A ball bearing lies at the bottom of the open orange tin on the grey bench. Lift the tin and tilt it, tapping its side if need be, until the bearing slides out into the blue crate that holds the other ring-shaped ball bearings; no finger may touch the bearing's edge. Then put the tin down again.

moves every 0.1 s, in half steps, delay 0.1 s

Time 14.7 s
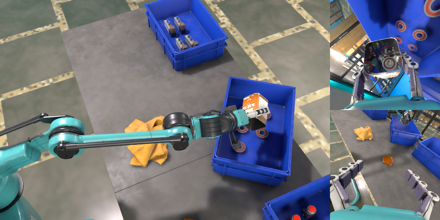C554 R489738288527553581594502467116e390650271 L572746420571549550435574519068e420705375

L520522513545516507500
L514520501543516506500
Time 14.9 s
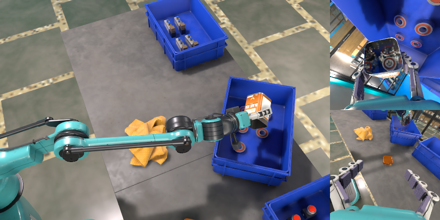C554 R489738288527553581594502467116e390650271 L575749422572544553435569531068e422710375

L509518495541514506500
L503514490535512504500
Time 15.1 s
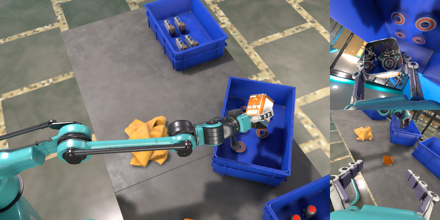C554 R489738288527553581594502467116e390650271 L577751422574539555435563543068e423713375

L500510490528508504500
L498504493
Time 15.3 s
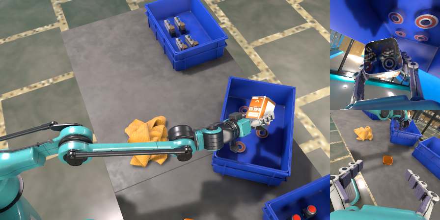C554 R489738288527553581594502467116e390650271 L577753422576534556436557552068e424714374

L497500495509502502500
hold
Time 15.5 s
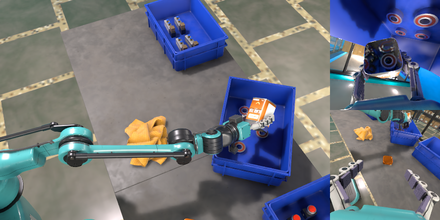C554 R489738288527553581594502467116e390650271 L578754421576531556437553556068e424715374

L496496499
hold
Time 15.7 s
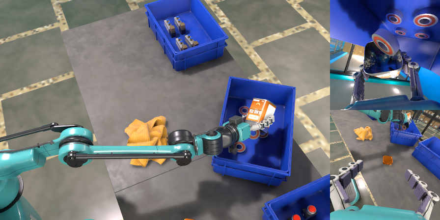C554 R489738288527553581594502467116e390650271 L578754420576531557437552557068e424715374

hold
hold
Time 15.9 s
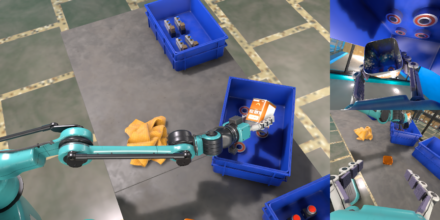C554 R488738288527553581594502467116e390650271 L578754420576531557437552557068e424715374

hold
hold
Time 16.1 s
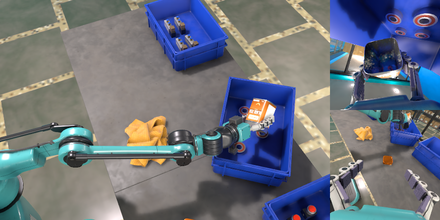C554 R489738288527553581594502467116e390650271 L578754420576531557437552557068e424715374

hold
hold
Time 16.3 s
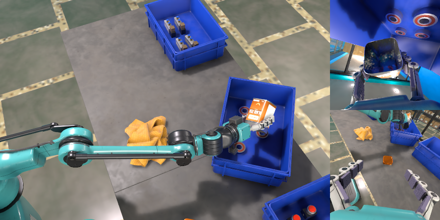C554 R489738288527553581594502467116e390650271 L578754420576531557437552557068e424715374

L492484507494498498500
L487472510485496496500
L476456514474490495500
